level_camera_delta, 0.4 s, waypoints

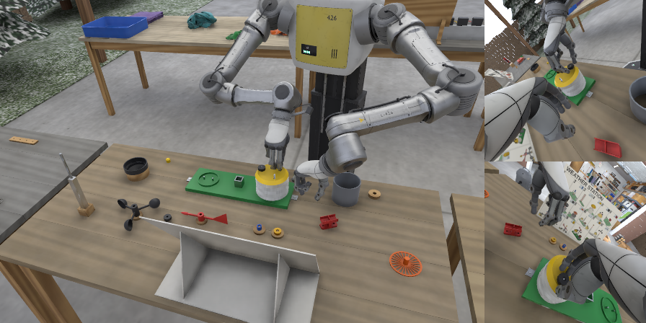R 79 723 967, 0 100 0, -42 0 -91, 29, tips 15 27 134, 26 74 136, 7 72 135, -11 47 61. L 158 716 796, 0 100 1, 75 1 -67, 33, tips 15 -26 134, 26 -75 135, 7 -75 136, -11 -44 71. Base. Camera 847, -4 59 81, 100 7 0

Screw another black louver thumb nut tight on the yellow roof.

R498500501501399500499t500501500i500499500m500500500r500497510 L499500500500500500501t500500499i500500500m500500500r500500500 B500500500
